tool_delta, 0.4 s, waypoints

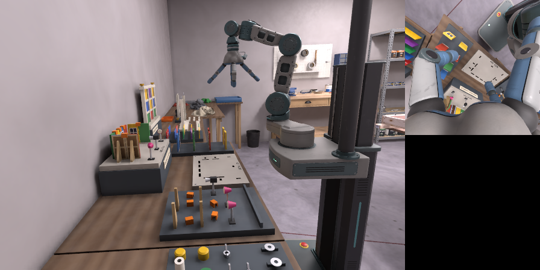R 159 39 1225, 0 100 0, -7 0 -100, 90, tips 0 -53 158, 124 0 138, 0 57 158, -124 0 138. Base. Camera 402, -1 24 97, 100 5 0

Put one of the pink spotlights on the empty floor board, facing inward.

R442543523500499519465t500520500i499500501m500481500r501500501
